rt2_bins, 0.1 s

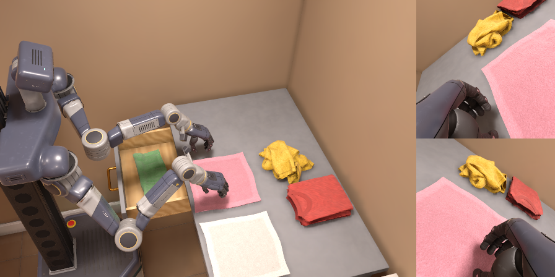R 594 -219 877, 0 11 -99, 100 0 0, 31, tips 15 23 124, 21 70 125, 4 70 125, -13 71 122, -28 72 109. L 597 -6 875, -1 -5 -100, -100 0 1, 31, tips 15 -24 124, 21 -70 125, 4 -70 125, -13 -71 122, -27 -73 109. Base. Camera 344 -1142 2180, 17 66 -73, 97 -24 0

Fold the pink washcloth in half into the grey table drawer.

0 137 121 126 128 128 128 173 128 128 128 128 128 128 128 128 128 128 128 128 128 128 128 138 121 126 128 128 128 172 128 128 128 128 128 128 128 128 128 128 128 128 128 128 128 128 128 128
